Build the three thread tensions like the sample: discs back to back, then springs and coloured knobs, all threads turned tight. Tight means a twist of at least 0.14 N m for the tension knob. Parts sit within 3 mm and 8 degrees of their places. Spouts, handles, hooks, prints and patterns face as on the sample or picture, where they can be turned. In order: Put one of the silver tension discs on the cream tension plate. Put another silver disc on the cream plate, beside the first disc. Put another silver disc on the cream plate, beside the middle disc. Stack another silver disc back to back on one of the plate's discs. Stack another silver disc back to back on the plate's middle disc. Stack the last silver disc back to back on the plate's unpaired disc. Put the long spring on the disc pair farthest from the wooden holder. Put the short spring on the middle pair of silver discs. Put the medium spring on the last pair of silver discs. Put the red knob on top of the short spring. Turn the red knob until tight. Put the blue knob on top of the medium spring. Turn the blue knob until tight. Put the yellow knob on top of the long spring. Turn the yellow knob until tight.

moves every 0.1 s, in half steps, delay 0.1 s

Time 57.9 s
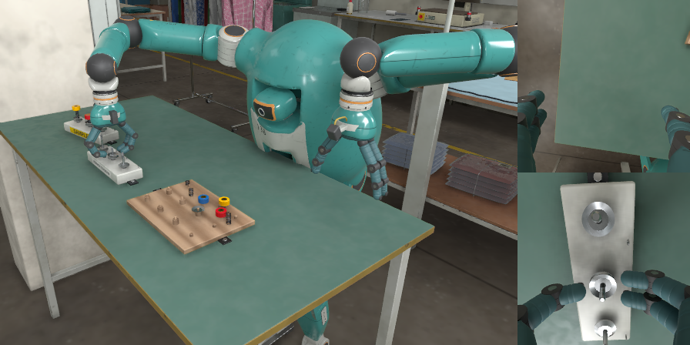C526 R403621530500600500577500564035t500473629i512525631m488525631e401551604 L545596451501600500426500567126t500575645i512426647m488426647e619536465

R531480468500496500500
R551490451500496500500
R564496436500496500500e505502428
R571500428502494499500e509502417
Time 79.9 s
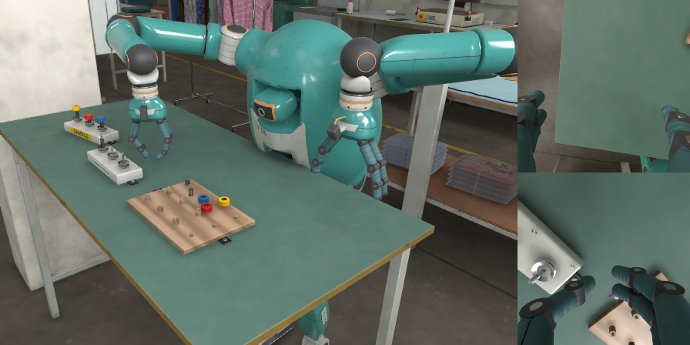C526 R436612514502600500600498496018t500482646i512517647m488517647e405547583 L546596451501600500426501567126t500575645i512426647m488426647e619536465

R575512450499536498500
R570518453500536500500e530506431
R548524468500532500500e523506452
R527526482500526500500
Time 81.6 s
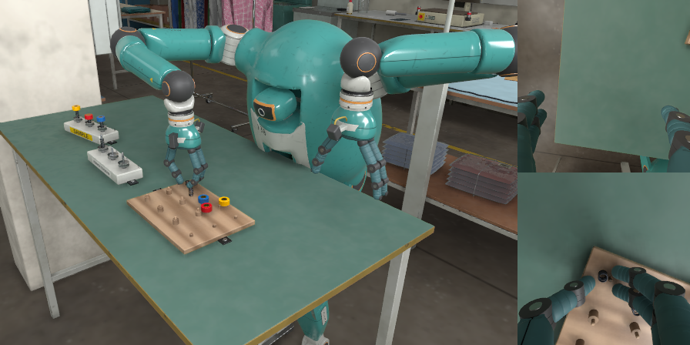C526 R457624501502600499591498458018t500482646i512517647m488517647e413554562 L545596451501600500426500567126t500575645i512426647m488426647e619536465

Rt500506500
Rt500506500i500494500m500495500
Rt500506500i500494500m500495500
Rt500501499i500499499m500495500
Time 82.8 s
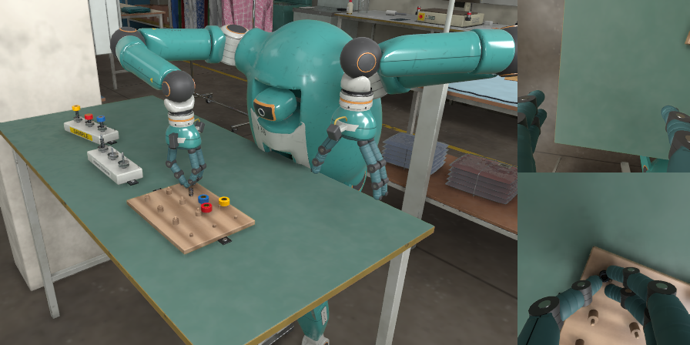C526 R457624501502600499591498458003t500490646i512511648m488508646e413554562 L545596451501600500426500567126t500575645i512426647m488426647e619536465

R491474505500484500500
R473466514500474500500
R454468525500466500500
R442474532500464500500
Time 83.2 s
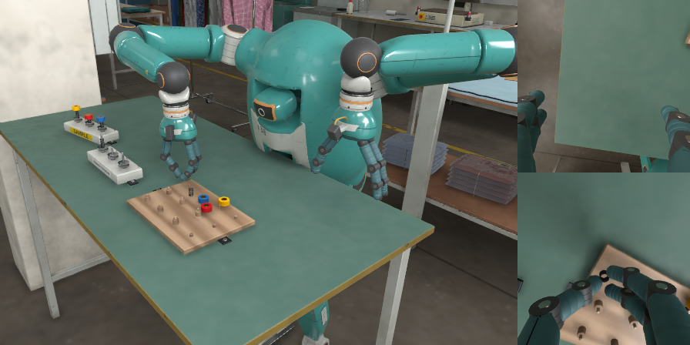C526 R452618503502600499596498472003t500490646i512511648m488508646e411551565 L546596451501600500426500567126t500575645i512426647m488426647e619536465

R436478534500464500500e477484558
R434482536500464500500e480486559
R436482534500464500500e483490556
R436484534500464500500e486492551
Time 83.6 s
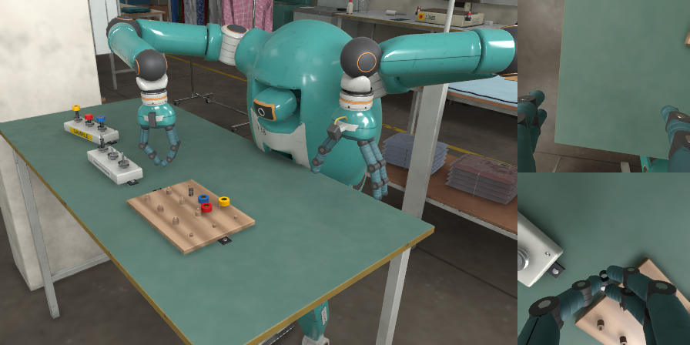C526 R438613510503600499600497499003t500490646i512511648m488508646e406548577 L546596451500600500426500567126t500575645i512426647m488426647e619536465

R436484534500464500500
R436484534501464502500
R436482534501462502500
R436484534500462500500
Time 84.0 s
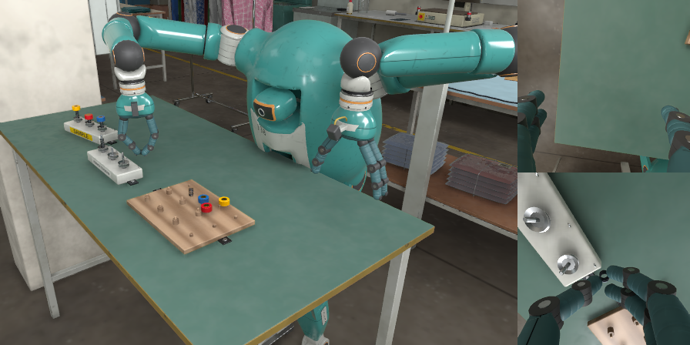C526 R422609519503600501596497529003t500490646i512511648m488508646e403547591 L545596451501600500426500567126t500575645i512426647m488426647e619536465

R434484536500464500500
R434484536500464500500
R437488533501464502500
R451498525501468502500e501492527
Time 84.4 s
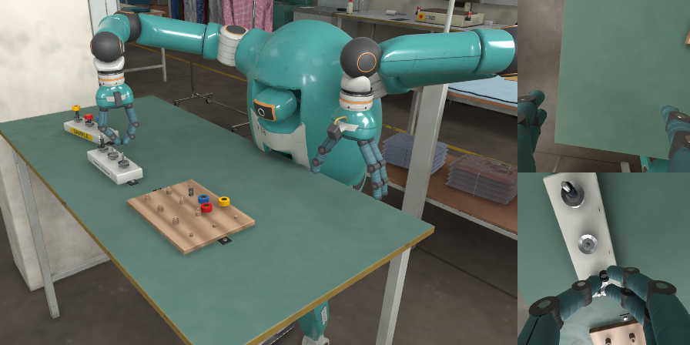C526 R408606527502600502584497554003t500490646i512511648m488508646e402546601 L545596451501600500426500567126t500575645i512426647m488426647e619536465

R468506517500474500500
R483506508500484500500
hold
hold
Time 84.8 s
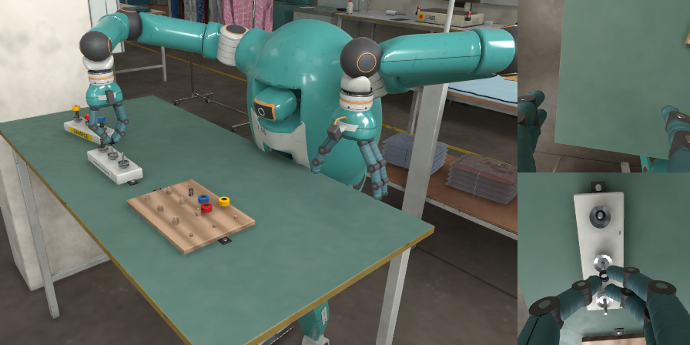C526 R404607529502600502577497564003t500490646i512511648m488508646e402546603 L545597451501600500426500567126t500575645i512426647m488426647e619536465

hold
R500506500
R500512500
R500514500
R500512500
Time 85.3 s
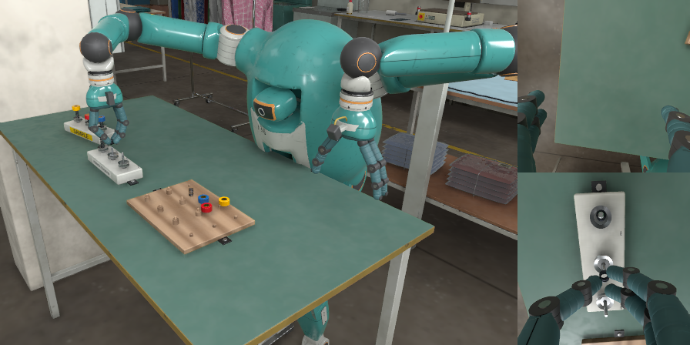C526 R404608529502600502577497564003t500490646i512511648m488508646e402546603 L545596451501600500426500567126t500575645i512426647m488426647e619536465

R500510500
R500510500
R500512500
R500516500
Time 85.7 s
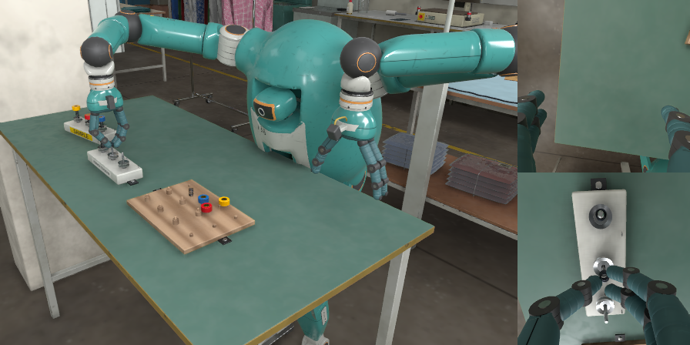C526 R404611529502600502577497564003t500490646i512511648m488508646e402547603 L545596451501600500426500567126t500575645i512426647m488426647e619536465

R500520500
R500522500t500502500i500496499
R500516500t500501500i500499500
Rt500499500i500501500m500501500
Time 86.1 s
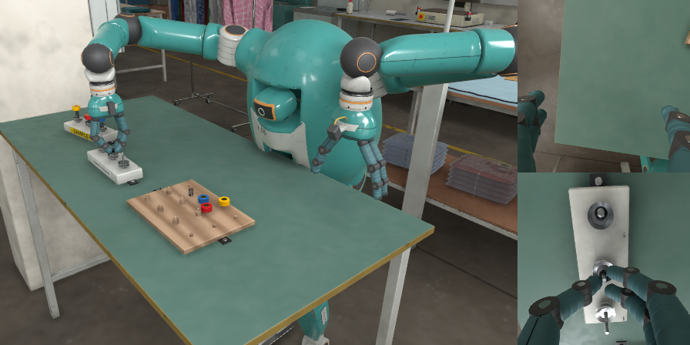C526 R404615529502600502577497564003t500490646i512511648m488508646e402549602 L545596451501600500426500567126t500575645i512426647m488426647e619536465

R500502500t500498500i500502500m500503500
Rt500496500i500504500m500504500
Rt500495500i500505500m500505500
Rt500494499i500505499m500506500
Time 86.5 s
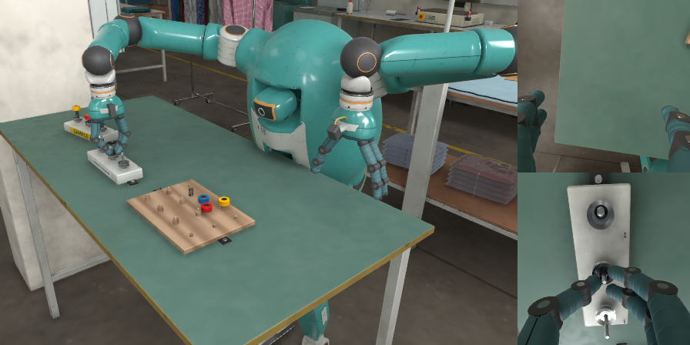C526 R404616529502600502577497564007t500488646i512513648m488510646e402549602 L546596451501600500426500567126t500575645i512426647m488426647e619536465

Ri500504499
Rt500498500i500502499
Ri500500499
Ri500499500
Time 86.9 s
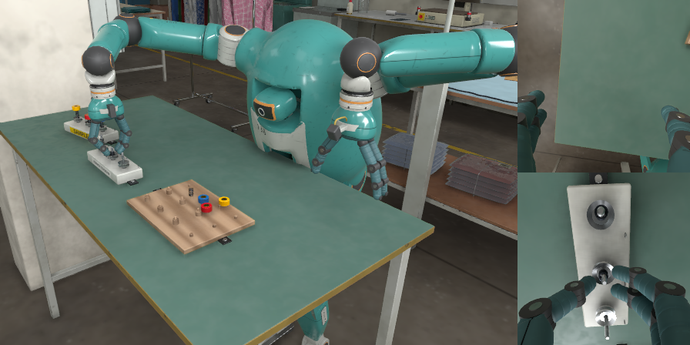C526 R404616529502600502577497564017t500482646i512517647m488516646e402550602 L545596451501600500426500567126t500575645i512426647m488426647e619536465

R500496500t500499500m500501500
R500486500
R503472498
R516458488497488500500
R533456477500476500500
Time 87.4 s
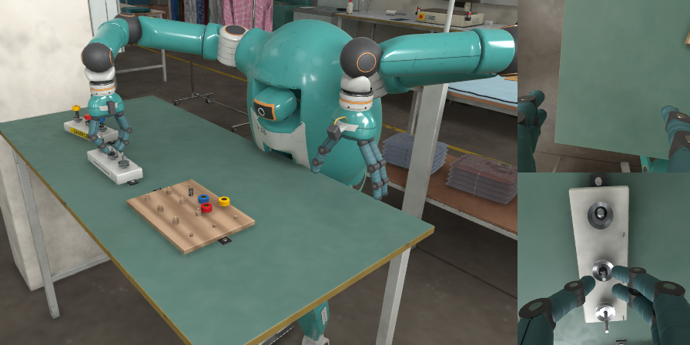C526 R404613529502600502577497564018t500482646i512517647m488517646e402548603 L545596451501600500426500567126t500575645i512426647m488426647e619536465

R556474462500472500500
R572492449500470500500e505496441
R580508446500470500500e507502431
R583512444500470500500e511508426
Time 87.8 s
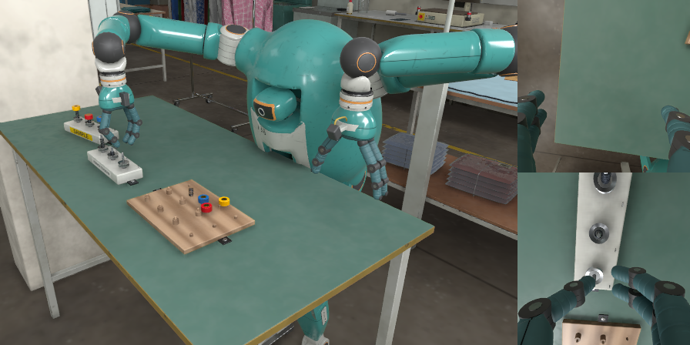C526 R415607521502600502562497578018t500482646i512517647m488517646e402547594 L545597451501600500426501567126t500575645i512426647m488426647e619536465

R584512442500470500500e516510422
R582514442500470500500e522510420
R582514442499470498500e526510422
R583514441499470498500e532510420
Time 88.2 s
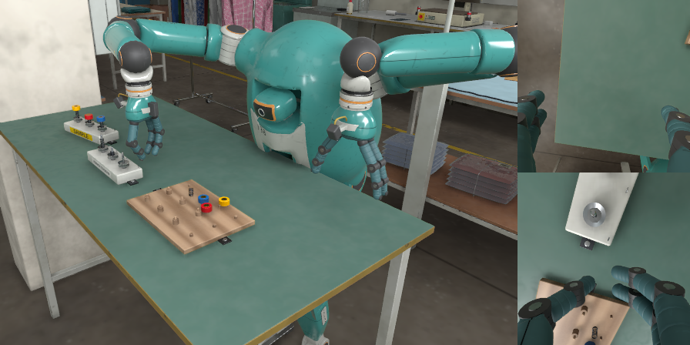C526 R433610509501600503543497590018t500482646i512517647m488517646e406549577 L545596451501600500426501567126t500575645i512426647m488426647e619536465

R584516442500470500500
R581512445500470500500
R577514449499470498500
R567516453499470498500
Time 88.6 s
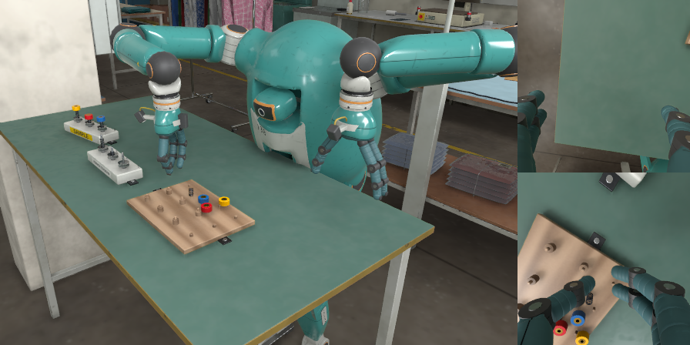C526 R451613496501600503521497598018t500482646i512517647m488517646e414551560 L545596451501600500426501567126t500575645i512426647m488426647e619536465

R546520467498474501500
R525520480498480501500
R511512491499490498500
hold
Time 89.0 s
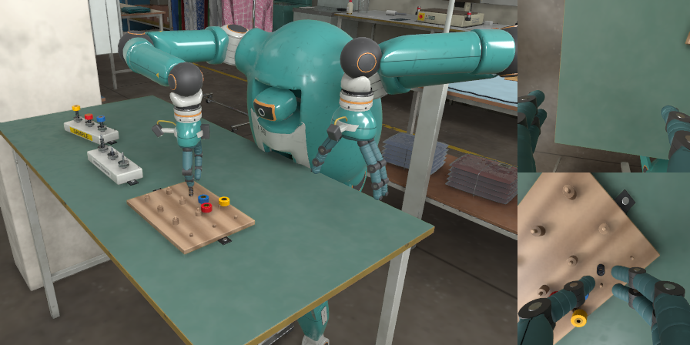C526 R462617489500600503502497600018t500482646i512517647m488517646e421554550 L546596451501600500426501567126t500575645i512426647m488426647e619536465

R498500501
hold
hold
R500500500
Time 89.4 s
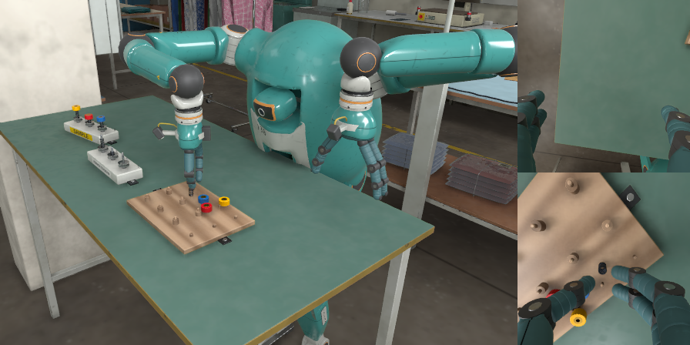C526 R463617488501600503501497600018t500482646i512517647m488517646e421555550 L545596451501600500426500567126t500575645i512426647m488426647e619536465

R500506500
R500516500e502500499
R500524500501500502500
R500526500
R500522500
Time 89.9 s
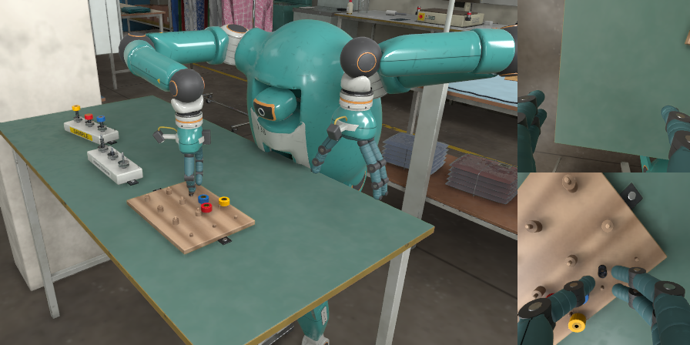C526 R463620488500600503501497600018t500482646i512517647m488517646e422555549 L545596451501600500426500567126t500575645i512426647m488426647e619536465

hold
hold
Rt500505500i500496500m500496500
Ri500495500m500495500
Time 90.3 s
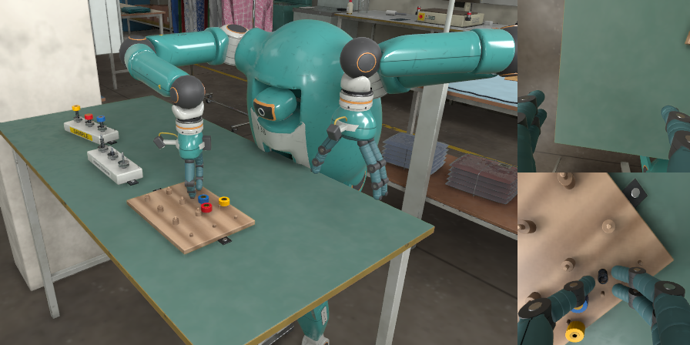C526 R463623488500600503501497600018t500482646i512517647m488517646e422557549 L545596451501600500426500567126t500575645i512426647m488426647e619536465

Rt500505500i500495500
Rt500505500i500494500m500495500
Rt500505500i500495500m500495500
Rt500501500i500499500m500495500
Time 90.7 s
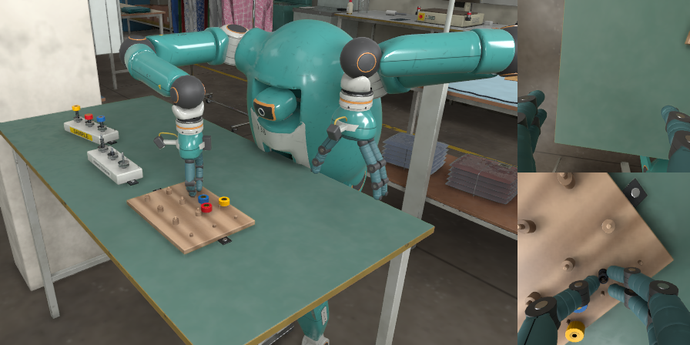C526 R463623488500600503501497600007t500487646i512511647m488511647e422557549 L545596451501600500426500567126t500575645i512426647m488426647e619536465

Rm500495500
Rm500495500
Rt500503499i500497499m500501500
Rm500502500
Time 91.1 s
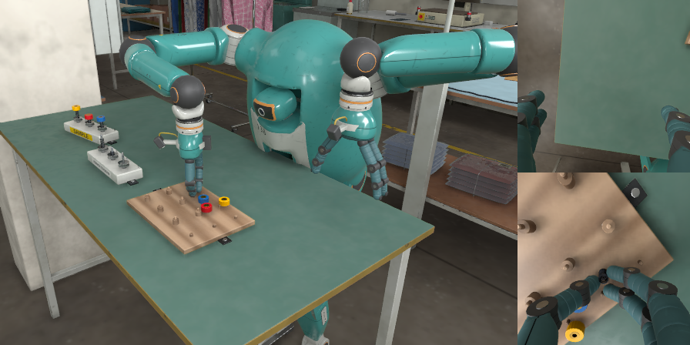C526 R463623488500600503501497600004t500487646i512512647m488506647e422557549 L545596451501600500426500567126t500575645i512426647m488426647e619536465

hold
hold
R495490504500508500500
R486478508500518500500
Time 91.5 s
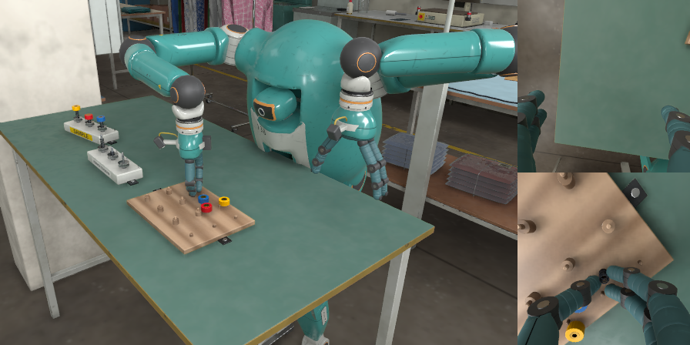C526 R463623489500600503501497600004t500489646i512511647m488508647e422557549 L545596451501600500426500567126t500575645i512426647m488426647e619536465

R463468521500526500500
R440466534500534500500
R426470542500536500500
R420474547500536500500
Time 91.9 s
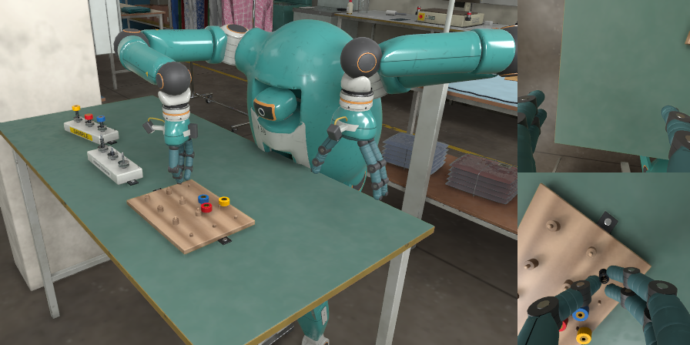C526 R453616494500600503523497597004t500489646i512511647m488508647e417554556 L546596451500600500426500567126t500575645i512426647m488426647e619536465

R418474548500536500500e462478572
R418472548502536499500e468476570
R417470549502538499500e472480572
R417474546500536500500e477484571
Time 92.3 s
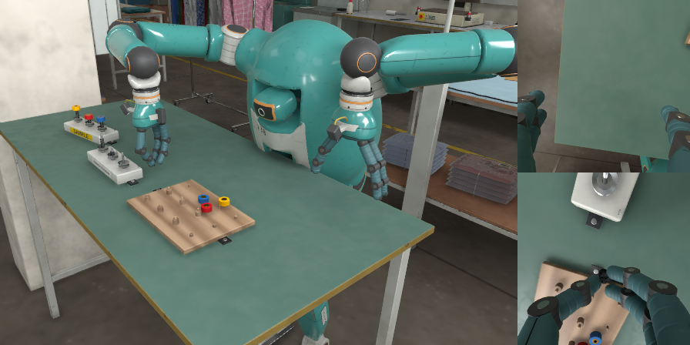C526 R435610504502600502549497587004t500489646i512511647m488508647e408549571 L546597451501600500426500567126t500575645i512426647m488426647e619536465

R417476546501536502500
R423480544501536502500
R443492531500532500500
R465504520500526500500
